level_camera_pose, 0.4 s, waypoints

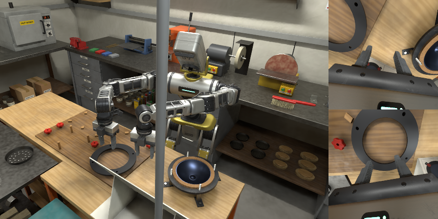R -245 704 865, 0 100 0, 90 0 -44, 56. L -68 703 802, 0 100 0, 96 0 -28, 56. Base. Camera 823, 1 51 86, 100 -3 0
R439676466500600500590500456056 L483676451500600500596500472056 B500500500

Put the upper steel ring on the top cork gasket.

L483676450500600500596500472056 B498501442
